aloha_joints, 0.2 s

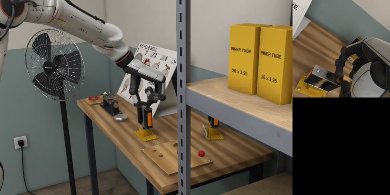R joints -13 18 95 -51 52 52, 711 66 121, 0 0 -100, 85 -52 0, 0, tips 12 54 154, 37 76 156, 9 64 104, -14 58 94, -31 57 84. Torso joints 441. Camera -137 -647 506, 73 62 -30, 64 -77 -4
[-0.220, 0.306, 1.666, -0.884, 0.910, 0.909, 0.00, 0.012, 0.054, 0.154, 0.037, 0.076, 0.156, 0.009, 0.064, 0.104, -0.014, 0.058, 0.094, -0.031, 0.057, 0.084, 0.441]

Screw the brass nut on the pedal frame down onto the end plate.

[-0.220, 0.306, 1.666, -0.884, 0.911, 0.909, 0.00, 0.016, 0.057, 0.153, 0.035, 0.072, 0.155, 0.009, 0.064, 0.104, -0.014, 0.058, 0.093, -0.030, 0.057, 0.084, 0.441]
